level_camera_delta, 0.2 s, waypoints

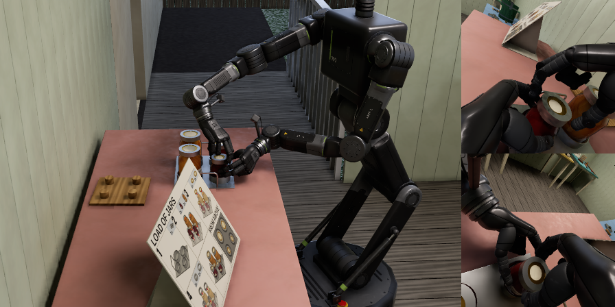R -31 934 1868, 0 100 0, 69 0 -72, 66, tips 15 6 124, 23 88 125, 6 87 125, -10 40 66, -22 39 60. L -21 976 1867, -91 41 -5, -5 0 100, 56, tips 15 -11 124, 23 -82 125, 6 -81 125, -10 -43 56, -22 -42 51. Base. Camera 1026, 0 44 90, 100 -1 0

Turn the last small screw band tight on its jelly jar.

R500500500500501500484t500510500i500490500m500490500r500500500l500500500 L500500500500500500485t503459489i497520497m499520495r500500500l501501501 B500500500
